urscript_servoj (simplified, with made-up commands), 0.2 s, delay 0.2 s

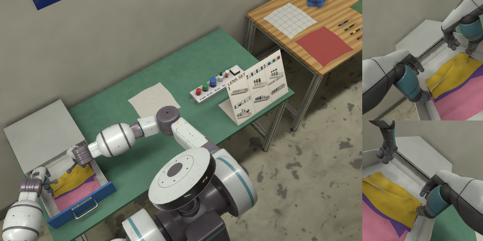R joints 99 3 -90 85 40 -78 77, 736 266 111, 0 -1 -100, 99 15 0, 34, tips 22 31 153, 30 85 155, 6 85 155. L joints 96 77 -84 106 67 -47 27, 707 452 142, 0 0 -100, -99 16 0, 70, tips 21 -12 153, 30 -103 154, 5 -103 154. Torso joints 474. Base. Camera -260 201 1742, 46 -27 -85, -57 -82 -5
right: servoj([1.7283, 0.0555, -1.5638, 1.4752, 0.6921, -1.3696, 1.3411])
right: rq_move(183)
right: set_thumb([0.022, 0.031, 0.153])
right: set_index([0.030, 0.085, 0.155])
right: set_middle([0.006, 0.085, 0.155])
left: servoj([1.6789, 1.3457, -1.4595, 1.8449, 1.1659, -0.8155, 0.4797])
left: rq_move(104)
left: set_thumb([0.021, -0.012, 0.153])
left: set_index([0.030, -0.103, 0.154])
left: set_middle([0.005, -0.103, 0.154])
set_torso([0.474])
set_base([0.000, 0.000, 0.0000])

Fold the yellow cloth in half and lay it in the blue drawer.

right: servoj([1.7079, 0.0453, -1.5870, 1.4226, 0.6749, -1.3185, 1.3343])
right: rq_move(191)
right: set_thumb([0.022, 0.033, 0.153])
right: set_index([0.030, 0.083, 0.155])
right: set_middle([0.006, 0.083, 0.155])
left: servoj([1.6794, 1.3461, -1.4590, 1.8451, 1.1670, -0.8153, 0.4791])
left: set_thumb([0.021, -0.012, 0.154])
